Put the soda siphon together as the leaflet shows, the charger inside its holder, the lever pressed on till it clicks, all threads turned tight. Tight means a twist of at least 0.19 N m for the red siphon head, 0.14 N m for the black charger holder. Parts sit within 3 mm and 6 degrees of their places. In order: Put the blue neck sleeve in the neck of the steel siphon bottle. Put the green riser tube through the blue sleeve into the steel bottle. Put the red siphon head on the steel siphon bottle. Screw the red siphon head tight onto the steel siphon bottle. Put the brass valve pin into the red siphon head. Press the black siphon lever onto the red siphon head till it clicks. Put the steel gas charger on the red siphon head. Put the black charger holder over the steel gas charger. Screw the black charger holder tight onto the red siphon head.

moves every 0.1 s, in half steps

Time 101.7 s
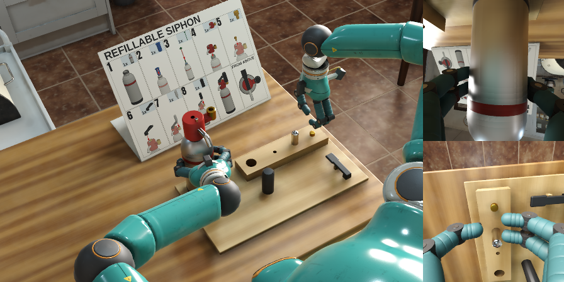C545 R548747512500600500547499412022t500479629i512518630m488518630e603665467 L478738475477544587403500474064t500546645i512465646m488465646e447688370

R507544503t500501501i500502501
R502530500m500501500
R500514498
hold
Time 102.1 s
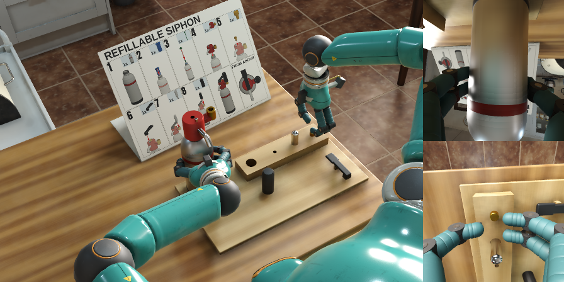C545 R549752512500600500549500413022t500480629i512519631m488519631e602667468 L478738475476544587403500474064t500546645i512465646m488465646e447688370

R500500500
hold
R500502500
R502510500
R504520499
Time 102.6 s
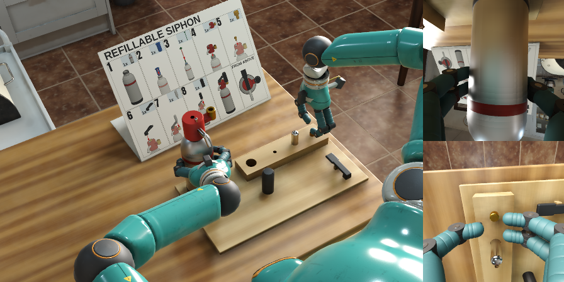C545 R549753512500600500549500413022t500480629i512519631m488519631e602667468 L478738475476544587403500474064t500546645i512465646m488465646e447688370

R502528500
R500528500
R500524500
R500516500
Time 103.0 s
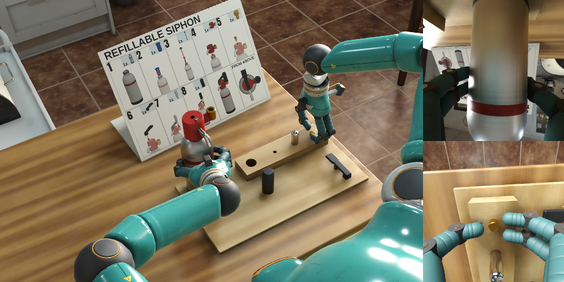C545 R549759512500600500549500413022t500480629i512519631m488519631e601669469 L478738475476544587403500474064t500546645i512465646m488465646e447688370

R500508500
hold
Rt500504500i500496500m500496500
Rt500505500i500495500m500495500
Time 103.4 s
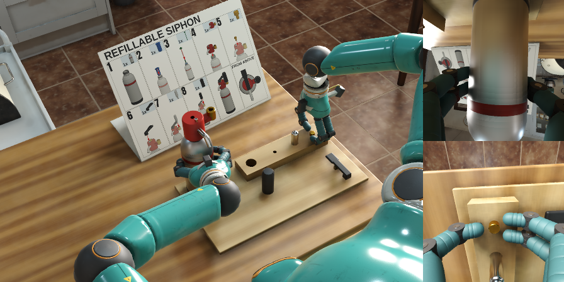C545 R549759513500600500549500413021t500481629i512519631m488518631e601669469 L478738475476544587403500474064t500546645i512465646m488465646e447688370

Ri500495500m500495500
Rt500503500i500495500m500495500
Rt500502500i500495500m500495500
Rt500503500i500495500m500495500
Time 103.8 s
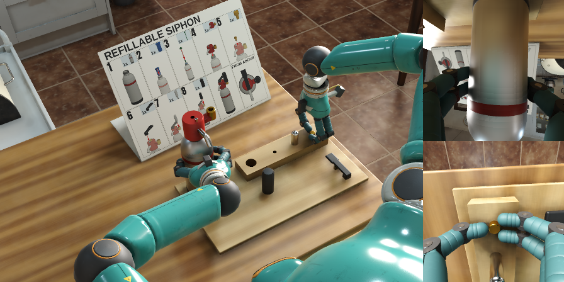C545 R549759513500600500549500413010t500485629i512512630m488512630e601669469 L478738475476544587403500474064t500546645i512465646m488465646e447688370

Ri500495500m500495500
Rt500503500i500495500m500495500
Rt500498500i500495500m500501500
Rt500501500i500500499m500500499
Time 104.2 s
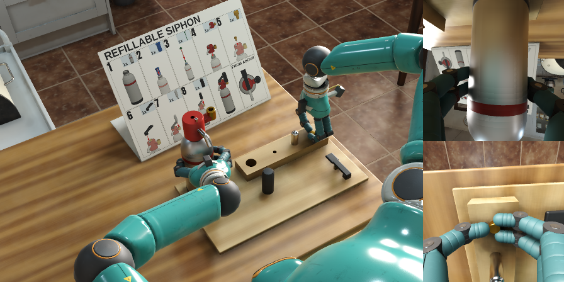C545 R549759513500600500549500413004t500487629i512508631m488509630e601669469 L478738475476544587403500474064t500546645i512465646m488465646e447688370

Rt500502499i500500499m500499499
hold
Rm500498500
R502498500i500499500
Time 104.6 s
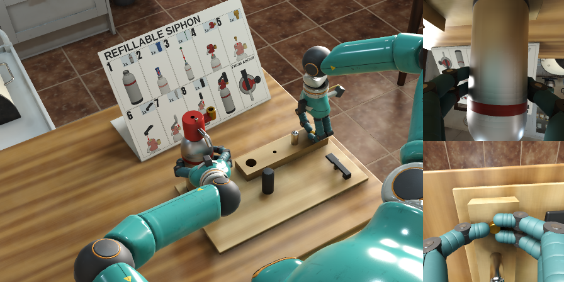C545 R549759513500600500549500413005t500487629i512508630m488509630e601669469 L478738475476544587403500474064t500546645i512465646m488465646e447688370

R502492500
R500486500
R500482500
R500478500
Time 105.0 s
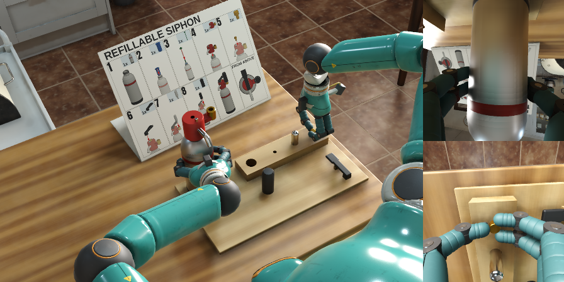C545 R549757513500600500549500413004t500487629i512508630m488509631e601669469 L478738475476544587403500474064t500546645i512465646m488465646e447688370

R498476500
R498484500
hold
Rt500502499i500498499m500497498
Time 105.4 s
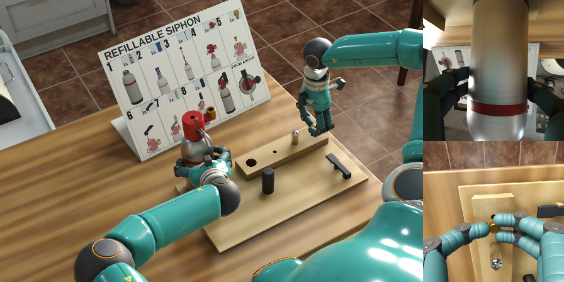C545 R549754513500600500549500413004t500487629i512508630m488509631e602668468 L478738475476544587403500474064t500546645i512465646m488465646e447688370

hold
R500498498500498500500
R495484497500486500500
R489466494500474500500
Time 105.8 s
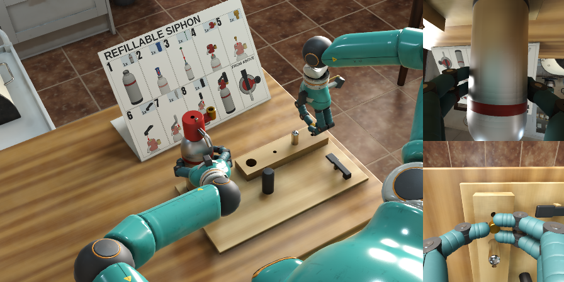C545 R549751512500600500555500416004t500487629i512508630m488508630e602667468 L478738475476544587403500474064t500546645i512465646m488465646e447688370

R473448487500458500500
R455434478500446500500
R441426468500440500500
R432422464498438500500
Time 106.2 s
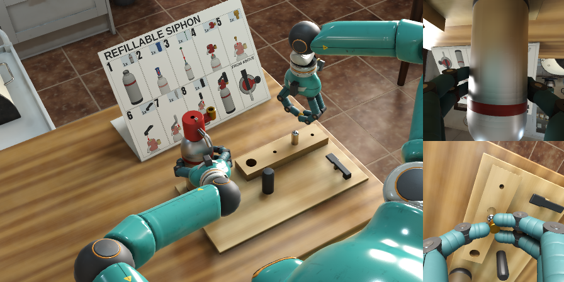C545 R538737507500600500583500444004t500487629i512508630m488508630e601665468 L478738475476544587403500474064t500546645i512465646m488465646e447688370

R428424462498438500500e461482509
R426426461500438498500e453478509
R423428459500438498500
R421428460500438500500
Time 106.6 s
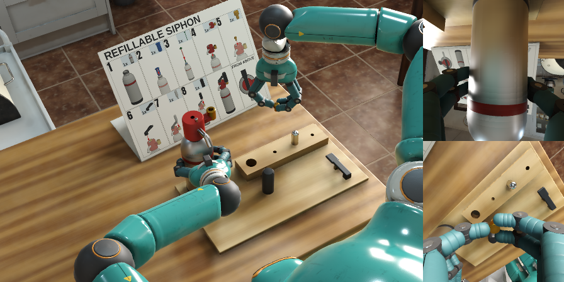C545 R522721498501600500599499488004t500487629i512508630m488508630e591660470 L478738475476544587403500474064t500546645i512465646m488465646e447688370

R421432460500438500500
R421434458500438500500
R419436458498438500500
R417438458498438500500
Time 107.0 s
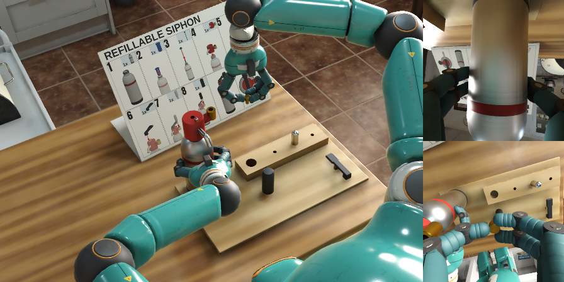C545 R504706490501600500594499534004t500487629i512508630m488508630e578657471 L478738475476544587403500474064t500546645i512465646m488465646e447688370

R415440457500438500500e417474491
R416446454502438500500
R416454454500438500500
R419466458500440500500
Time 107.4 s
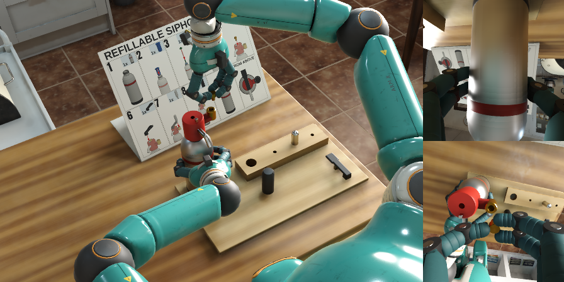C545 R486695480501600501569499573004t500487629i512508630m488508630e559653469 L478738475476544587403500474064t500546645i512465646m488465646e447688370

R433488466500444500500
R450510473500452500500
R473526485500470500500
R489532496500486500500
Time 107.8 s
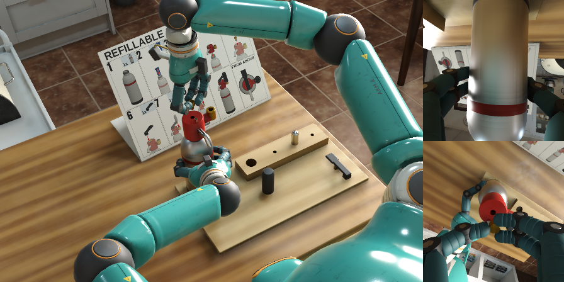C545 R477698475501600502544498590004t500487629i512508630m488508630e549654466 L478738475476544587403500474064t500546645i512465646m488465646e447688370

R498524500
hold
hold
hold
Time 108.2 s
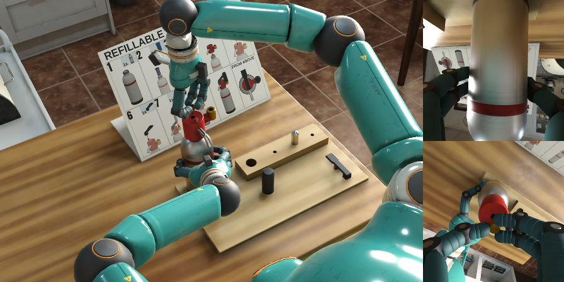C545 R477700475501600501544498590004t500487629i512508630m488508630e549655467 L478738475476544587403500474064t500546645i512465646m488465646e447688370

R502508500501500504500
R502516500
R502516502
R500512502
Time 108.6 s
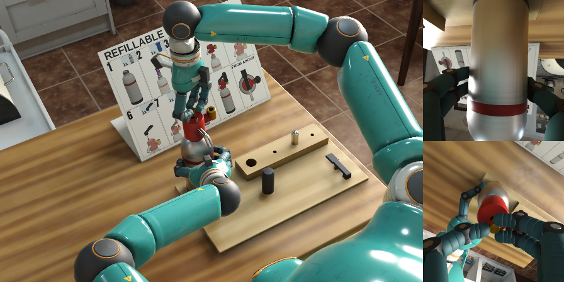C545 R477703476499600502544499590004t500487629i512508630m488508630e550656468 L478738475476544587403500474064t500546645i512465646m488465646e447688370

R498510500
R500508500
hold
hold
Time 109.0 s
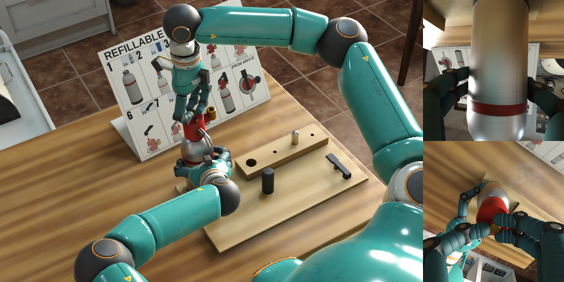C545 R477704476499600502544499590004t500487629i512508630m488508630e550657468 L478738475476544587403500474064t500546645i512465646m488465646e447688370

R500500500m500498500
Lt500461490m500529493
hold
R500504500
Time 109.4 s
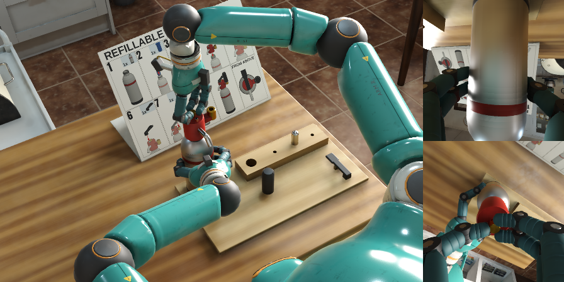C545 R477704476499600502544499590004t500487629i512508630m488508631e550657468 L478738475476544587403500474064t500546645i512465646m488465646e447688370

R500506500
R500508500
R500506498t500502500
R500504498t500501500i500499500m500499500
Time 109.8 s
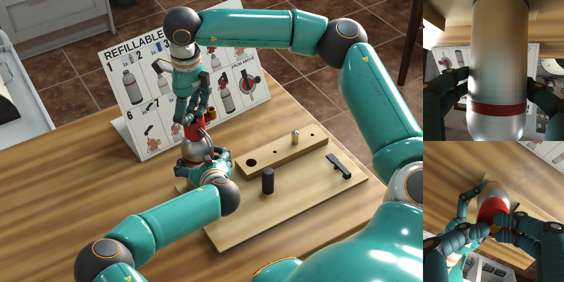C545 R477706475500600502544499590004t500487629i512508630m488508631e551658468 L478738475476544587403500474064t500546645i512465646m488465646e447688370

Rt500499500i500501500m500501500
Rt500498500i500502500m500502500
Rt500496500i500504500m500504500
hold
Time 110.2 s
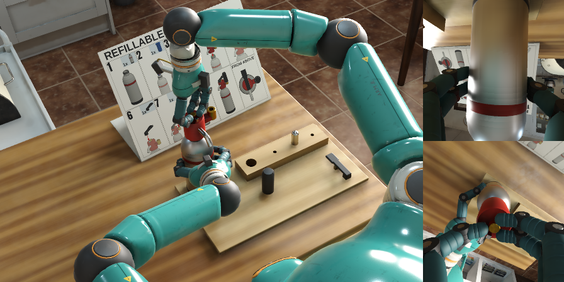C545 R477706475499600502544499590010t500484629i512511630m488511631e551658468 L478738475476544587403500474064t500546645i512465646m488465646e447688370

Rt500499500
Rt500501500i500503500m500503500
Rt500499500i500505500m500505500
R500496500t500496500i500507500m500506499
R500490500
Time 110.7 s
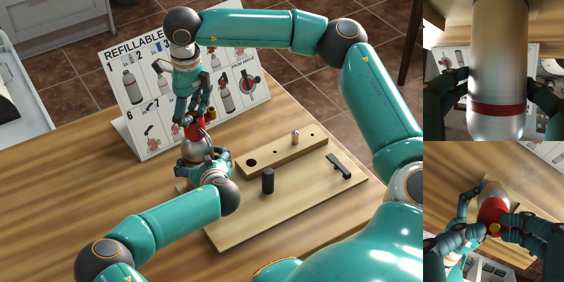C545 R477705476499600502544499590018t500481629i512517631m488517631e551658468 L478738475476544587403500474064t500546645i512465646m488465646e447688370

R500478500m500503500
R500472500
R498470500
R498474500
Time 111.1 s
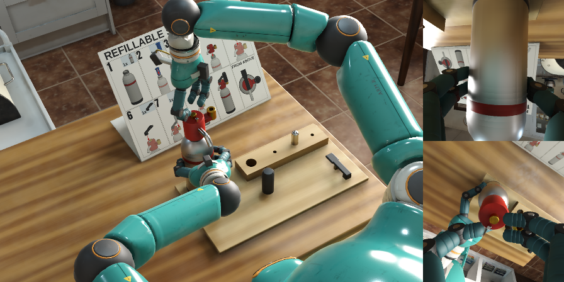C545 R477699476499600502544499590022t500480629i512519631m488519631e550656467 L478738475476544587403500474064t500546645i512465646m488465646e447688370

R500484500
hold
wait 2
Rt500494507i500506506m500507506
Rt500478515i500523515m500523515
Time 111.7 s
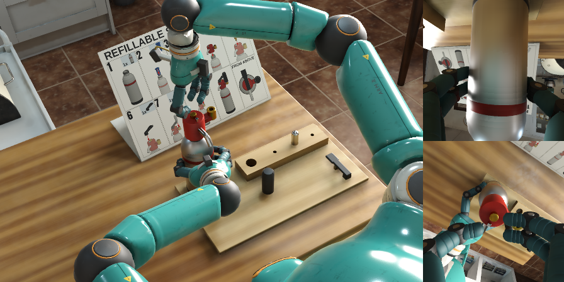C545 R477698476499600502544499590025t500478631i512520632m488520632e550655467 L478738475476544587403500474064t500546645i512465646m488465646e447688370

Rt500461517i500542516m500542516
Rt500456510i500546509m500546509
Rt500467501
Rt500482497i500516498m500516498
